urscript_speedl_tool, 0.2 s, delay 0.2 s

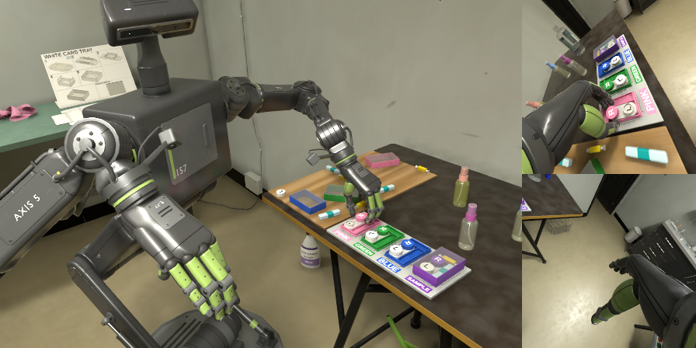R -120 371 429, 0 100 0, 85 0 -53, 96, tips 15 -12 123, 21 106 124, 4 106 125, -13 107 122, -28 104 102. L 212 585 909, 0 100 1, -71 -1 70, 31, tips 16 -24 124, 23 -70 125, 6 -70 124, -10 -41 60, -21 -39 55. Base. Camera 620, -4 44 90, 100 8 0

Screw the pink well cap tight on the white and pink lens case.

speedl(in_tool([-0.002, 0.002, 0.001, 0.00, 0.00, 0.00]), a=5) # right
rq_move(0) # right
set_thumb([0.000, 0.000, 0.000]) # right
set_index([0.000, 0.000, 0.000]) # right
set_middle([0.000, 0.000, 0.000]) # right
set_ring([0.000, 0.000, 0.000]) # right
set_little([0.000, 0.000, 0.000]) # right
speedl(in_tool([-0.001, 0.003, 0.002, 0.02, -0.01, -1.15]), a=5) # left
rq_move(187) # left
set_thumb([-0.003, -0.023, 0.000]) # left
set_index([0.005, 0.017, 0.000]) # left
set_middle([-0.001, 0.023, 0.000]) # left
set_ring([0.000, 0.001, 0.005]) # left
set_little([0.002, 0.002, 0.007]) # left
set_base([0.000, 0.000, 0.00])
